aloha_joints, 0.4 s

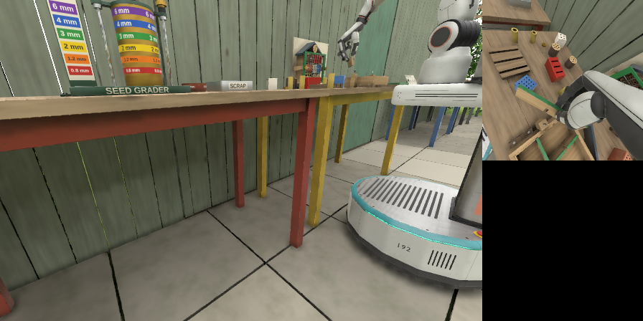R joints 33 7 98 3 74 -87, 531 -211 979, -19 -8 -98, 89 41 -21, 2, tips 21 55 176, 33 77 178, 9 78 177, -15 61 79, -31 60 72. Torso joints 399. Base. Camera -35 1263 807, 69 -64 -33, -68 -73 -2
[0.574, 0.126, 1.718, 0.059, 1.296, -1.524, 0.01, 0.021, 0.055, 0.176, 0.033, 0.077, 0.178, 0.009, 0.078, 0.177, -0.015, 0.061, 0.079, -0.031, 0.060, 0.072, 0.399, 0.000, 0.000, 0.000]

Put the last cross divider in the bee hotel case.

[0.681, 0.236, 1.588, -0.028, 1.277, -1.321, 0.00, 0.024, 0.085, 0.164, 0.030, 0.062, 0.172, 0.008, 0.065, 0.171, -0.015, 0.062, 0.079, -0.031, 0.060, 0.072, 0.399, 0.000, 0.000, 0.000]
